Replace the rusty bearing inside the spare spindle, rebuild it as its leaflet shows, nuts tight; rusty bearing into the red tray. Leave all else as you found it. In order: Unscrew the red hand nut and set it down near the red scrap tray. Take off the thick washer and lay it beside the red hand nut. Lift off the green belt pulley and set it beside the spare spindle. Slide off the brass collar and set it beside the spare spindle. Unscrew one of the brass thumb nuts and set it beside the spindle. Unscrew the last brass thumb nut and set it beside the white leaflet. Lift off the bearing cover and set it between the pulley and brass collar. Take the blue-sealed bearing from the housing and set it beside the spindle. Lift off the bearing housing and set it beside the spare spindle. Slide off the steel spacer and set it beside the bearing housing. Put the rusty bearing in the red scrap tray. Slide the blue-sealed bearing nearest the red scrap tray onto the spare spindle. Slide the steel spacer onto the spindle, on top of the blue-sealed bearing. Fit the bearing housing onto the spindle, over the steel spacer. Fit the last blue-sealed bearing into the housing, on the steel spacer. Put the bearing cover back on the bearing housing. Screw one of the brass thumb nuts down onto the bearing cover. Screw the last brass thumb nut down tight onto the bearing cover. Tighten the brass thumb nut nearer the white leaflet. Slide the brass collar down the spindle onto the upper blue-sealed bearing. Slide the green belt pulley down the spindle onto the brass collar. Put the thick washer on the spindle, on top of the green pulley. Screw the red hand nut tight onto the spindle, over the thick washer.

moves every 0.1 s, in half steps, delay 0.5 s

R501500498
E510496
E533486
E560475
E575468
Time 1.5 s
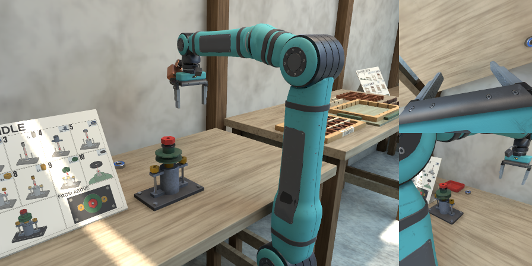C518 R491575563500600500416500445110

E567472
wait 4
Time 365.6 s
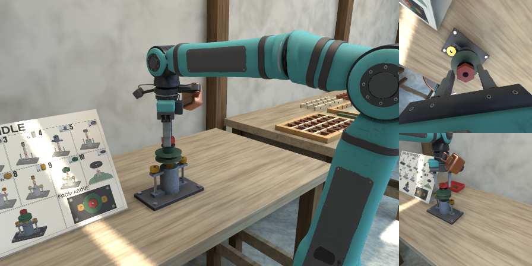C518 R476582475500600499490501599052

R502500499500342500500
R500500500500342500500
R500500500500342500500
R500500500500342502500
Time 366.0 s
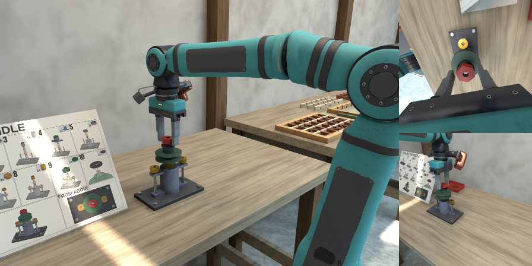C518 R476582475501600500421501561052

R501500498499340502500
R501500498499340502500
R501502499500340500500
R502502499500342500500
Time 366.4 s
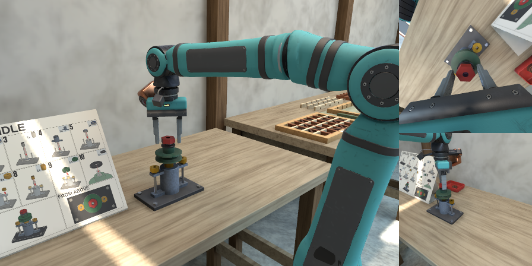C518 R476582475501600500402501483052

R502502499500342500500
R502500498500342500500
R500500498500340500500
R501500498500340500500
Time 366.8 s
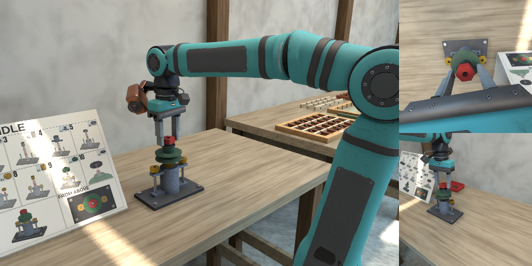C518 R476582475500600501446500416052

R501500498499340497500
R501500498500342497500
R502500499499342498500
R500500500500342500500
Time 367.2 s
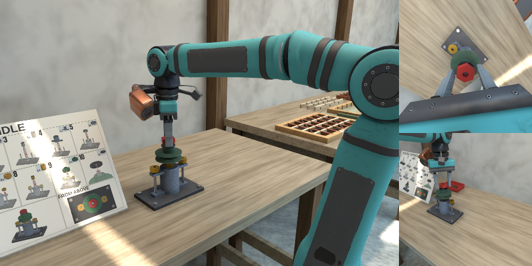C518 R476582475499600501526501403052

R500500500500366500500
R500500500500410500500
R502500498500454500460
R502500499500482500460
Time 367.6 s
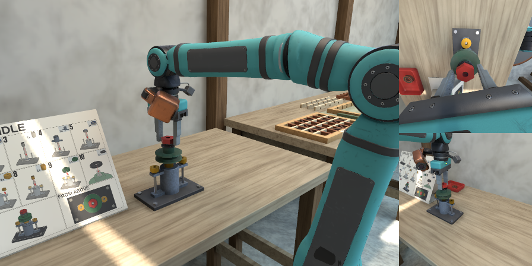C518 R476582475500600500589500454052

R503500499500494500460
R501502498500498500490
R501502498500524500490
R501502498500570500490
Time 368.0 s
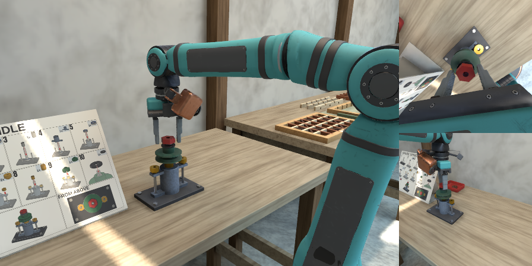C518 R476582475500600500597500525052

R501502498500614500500
R500502498500642500500
R500502498500652500500
R500502498500656500500
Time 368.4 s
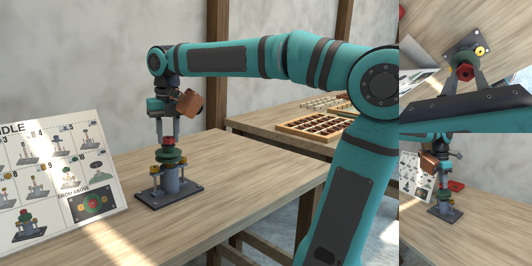C518 R476582475500600499594500533035

R501502497500658500500
R501502497500660500500
R502502499500660500500
R501502498500660500500
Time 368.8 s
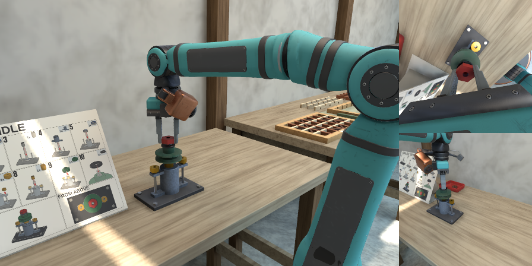C518 R476582475500600500599500489035

R501502498500658500500
R500502498500658500500
R500502498500658500500
R500502498500660500500
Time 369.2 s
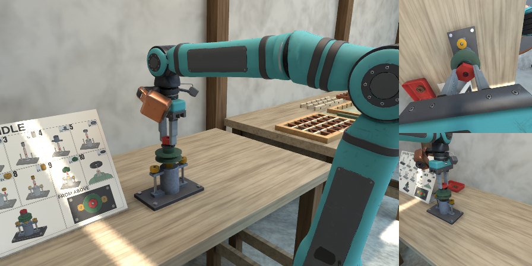C518 R476582475499600500560500420035

R501502497500660500500
R502502499500660500500
R501502499500660500500
R501502498500660500500
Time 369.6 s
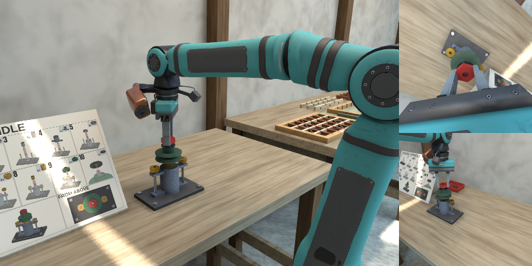C518 R476582475500600500481500402035

R501502498500658500500
R500502498500658500500
R500502498500658500500
R501502498500660500500
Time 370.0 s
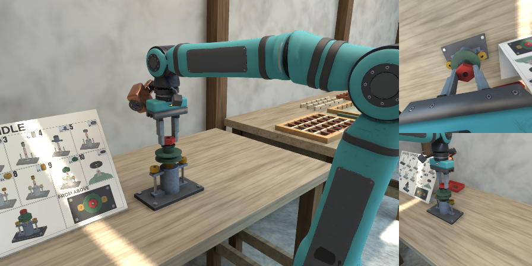C518 R476582475500600501415500448035

R501502497500660500500
R502502499500638500500
R501502498500596500500
hold
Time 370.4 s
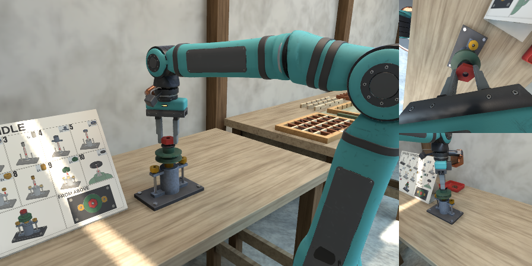C518 R476582475500600500404500528035

hold
hold
hold
hold
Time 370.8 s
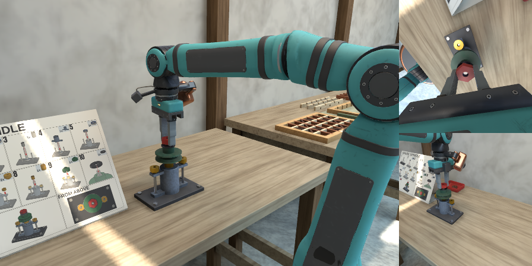C518 R476582475501600500454500589035

R502502499500508500515
hold
hold
hold
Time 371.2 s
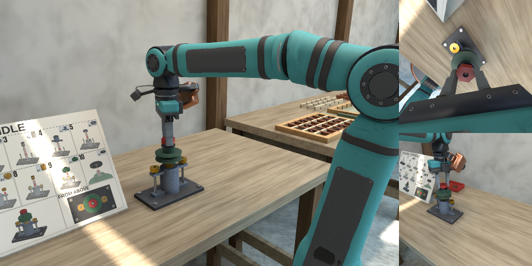C518 R476582475500600500471500596037

hold
hold
R502480499
R502456499
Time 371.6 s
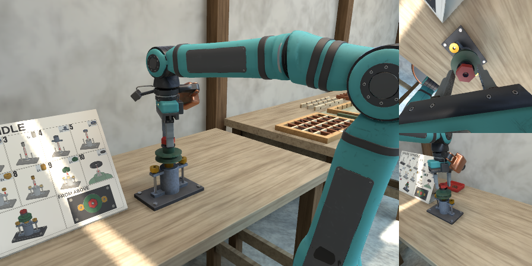C518 R476582475500600500474500597052

R502426499
R501408498500500500540
R500400500500500500540
R500404500500500500540
R501416498500500500528
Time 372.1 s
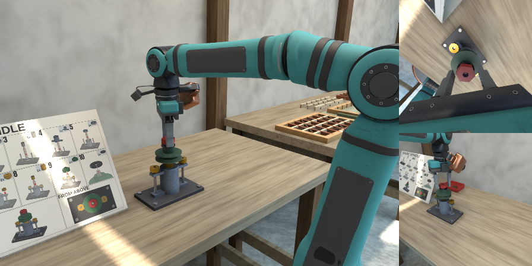C518 R476582475500600500475500597052

R502432499
R502454499
R502476499
hold
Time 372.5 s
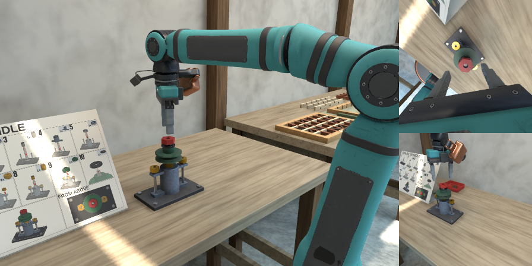C518 R476570475500600500475500597082

hold
hold
hold
hold
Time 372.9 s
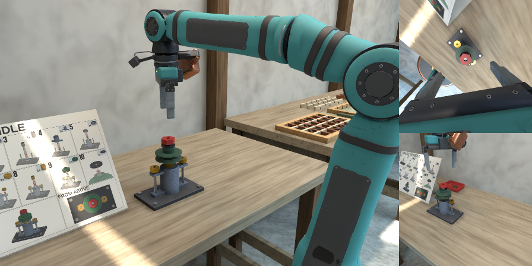C518 R476558475500600500475500597110

hold
hold
hold
hold
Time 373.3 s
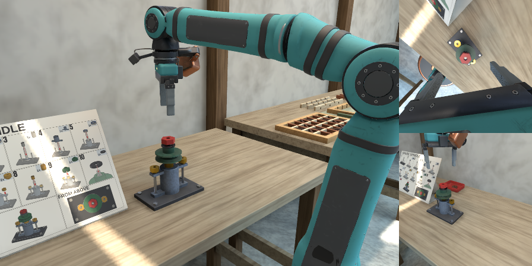C518 R476557475500600500475500597110

hold
hold
hold
hold
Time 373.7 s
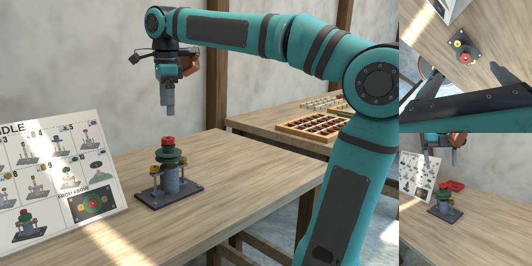C518 R476557475500600500475500597110

hold
hold
hold
hold
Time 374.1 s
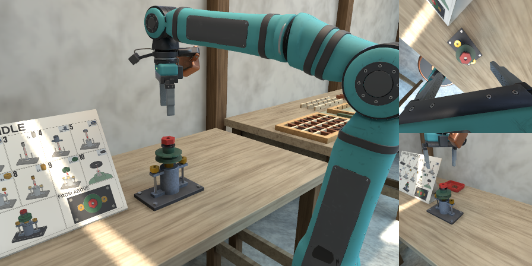C518 R476557475500600500475500597110

done
